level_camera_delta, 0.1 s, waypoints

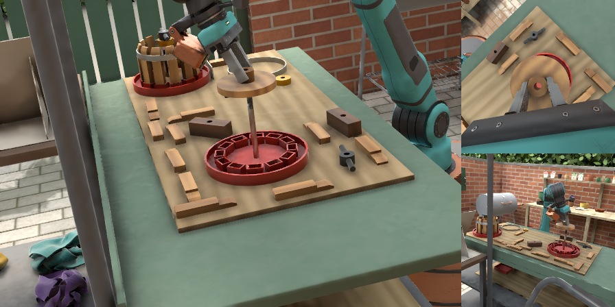R -32 498 1465, 41 90 -13, -29 0 -96, 35. Base. Camera 711, -5 42 91, 99 12 0

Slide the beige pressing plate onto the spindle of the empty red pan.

R503509490499501499465 B500500500
